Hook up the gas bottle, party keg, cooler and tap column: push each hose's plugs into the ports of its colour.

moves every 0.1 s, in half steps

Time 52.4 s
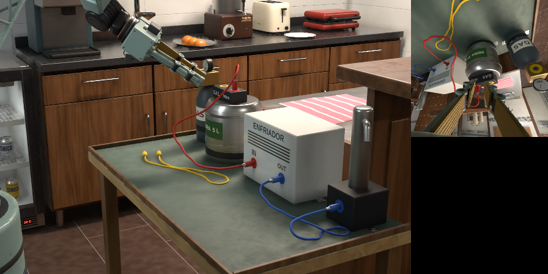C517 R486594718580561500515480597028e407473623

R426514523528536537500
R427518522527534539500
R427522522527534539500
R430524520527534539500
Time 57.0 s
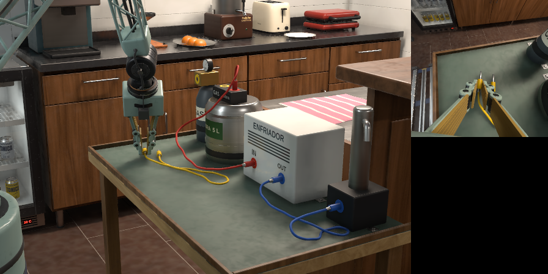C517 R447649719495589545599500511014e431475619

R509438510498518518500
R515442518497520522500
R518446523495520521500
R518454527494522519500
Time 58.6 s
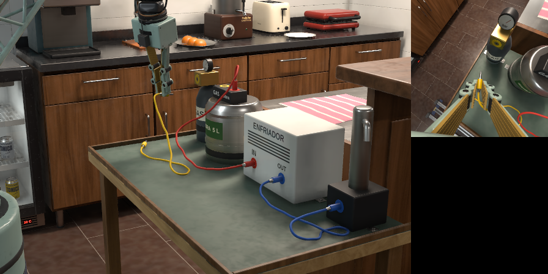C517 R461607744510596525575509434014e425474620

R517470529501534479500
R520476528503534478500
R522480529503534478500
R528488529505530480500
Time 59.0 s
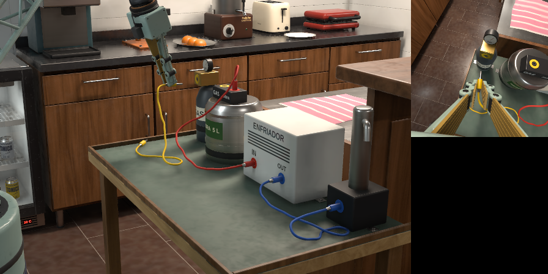C517 R466601750529594520556501417014e418479625

R531496526508524484500
R529500520508514488500
R521500513
R513502506
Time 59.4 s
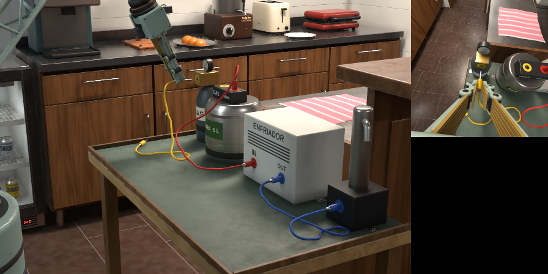C517 R472600754539590520546500411014e417485628

hold
hold
hold
hold
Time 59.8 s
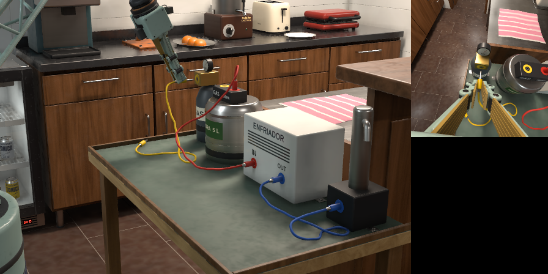C517 R473600755539590520546500411014e417485628

R500500500500502500500
R500500500
hold
hold
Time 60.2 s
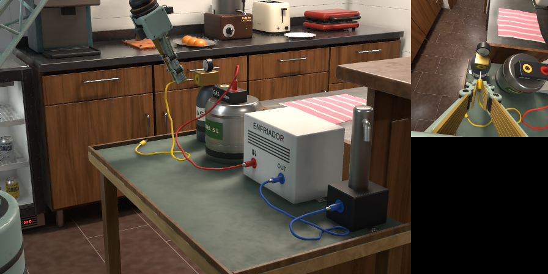C517 R473600755539590520545500411014e417485629

hold
hold
hold
hold
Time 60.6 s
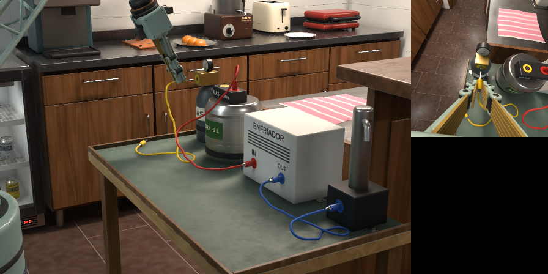C517 R473600755539590520545500411014e417485629

R506500506
R515500512
R521502513500502500500
R520500511
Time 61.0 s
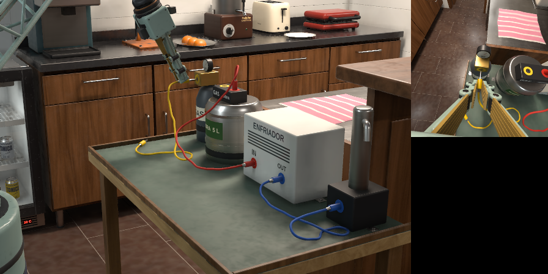C517 R475601756539590519545500411014e419489630

R520500511
R520500509
R521500512
R525498513503500497500
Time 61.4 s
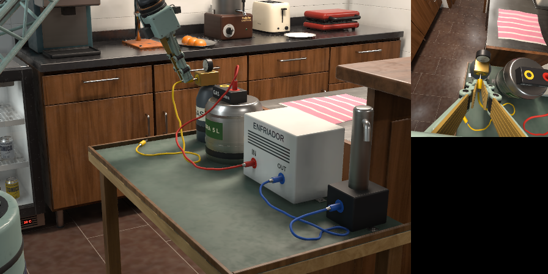C517 R478600758538590519545500410014e421493631

R526498515504500495500
R525498513504500493500
R526498515504500493500
R526498515
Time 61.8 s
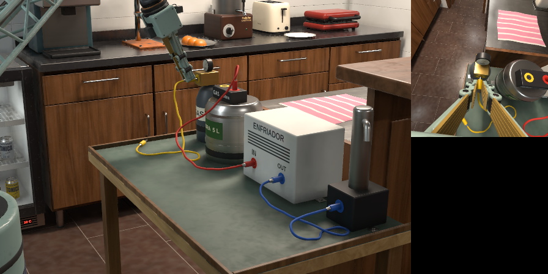C517 R480600759539590518544499410014e422495632

R526498515
hold
hold
hold
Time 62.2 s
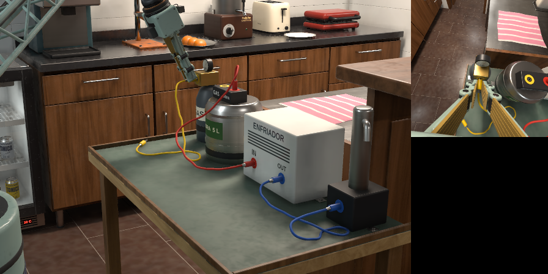C517 R481600760539590519545500411014e423495632

hold
hold
hold
R524498510
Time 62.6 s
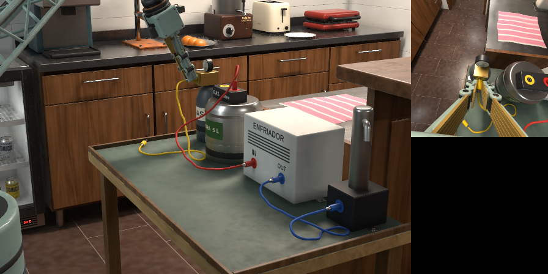C517 R482600760539590519545500411014e423495632

R528498512
R529498514
R527498513
hold
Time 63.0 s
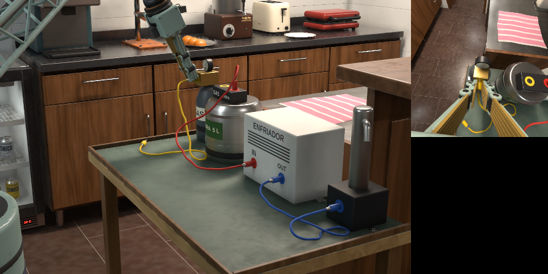C517 R483600760538590519545499411014e424497633

R524500510
R514500507
R508500503503500497500
R502500501
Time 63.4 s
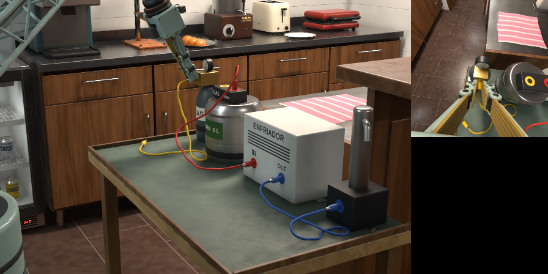C517 R483600760539590520545500411014e423495632

R499502497500500500500
R499502497
R499502497498502499514
hold
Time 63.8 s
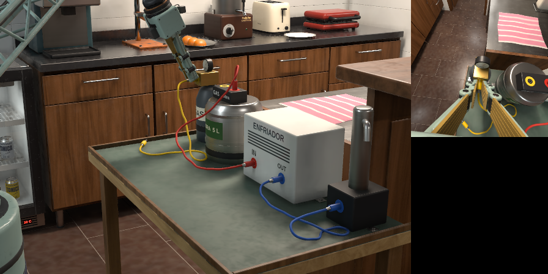C517 R483600760539590520545501411014e423494632

R501500498
hold
hold
hold
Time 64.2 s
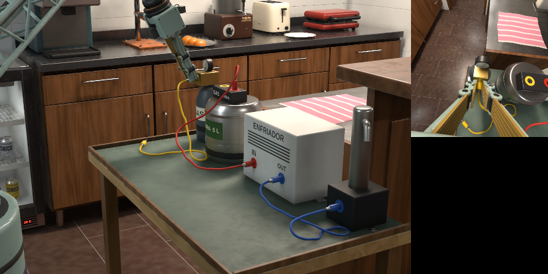C517 R482601760539590520545500411022e423495632

hold
hold
hold
hold
R493486496
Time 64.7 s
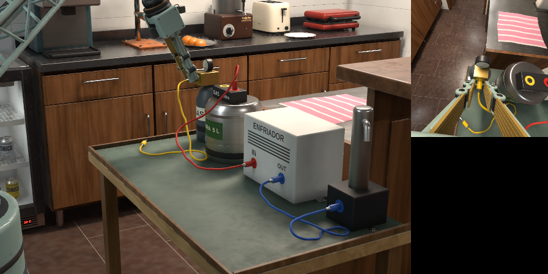C517 R482600760539590520545500411028e423495632

R484470490500498500500
R466462482499490502500
R451472477498480506500
R444494472496472507500
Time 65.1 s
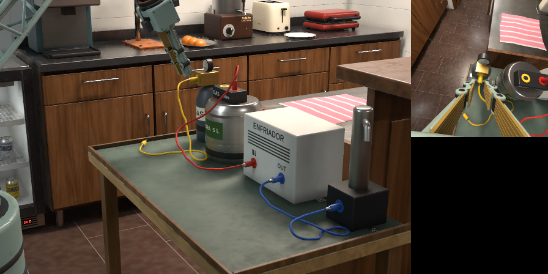C517 R476594757537590522552500414028e420484627

R440512471496468507500
R441532474497466509500
R443540474497466509500
R448552474497466508500
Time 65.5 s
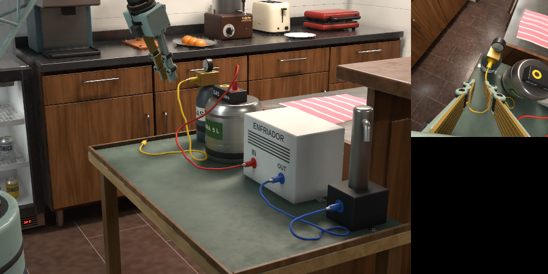C517 R464598752528592528569501428028e417473622

R449562476500464506500
R452566475500464506500
R453572476501464504500
R455582478503464503500
